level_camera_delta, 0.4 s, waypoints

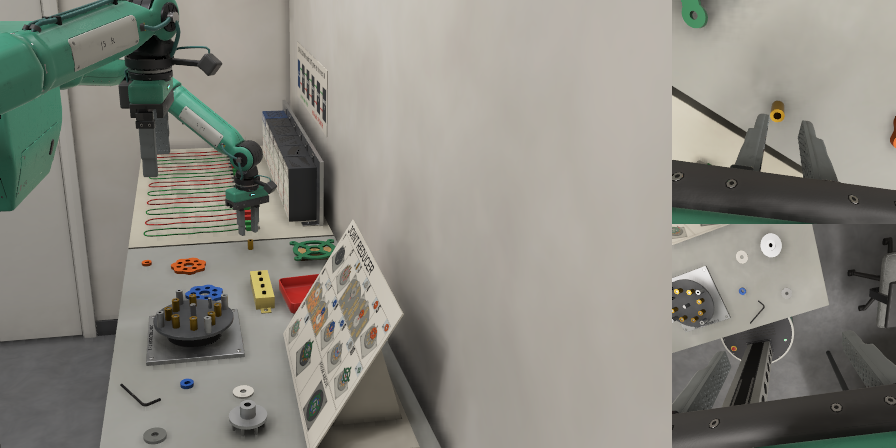R -268 333 1113, 0 100 0, 6 0 -100, 110. L -231 781 1935, -1 100 0, -78 -1 -63, 30. Base. Camera 843, 0 37 93, 100 -1 0

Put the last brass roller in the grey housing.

R500500500500500500500 L502505506 B500500500
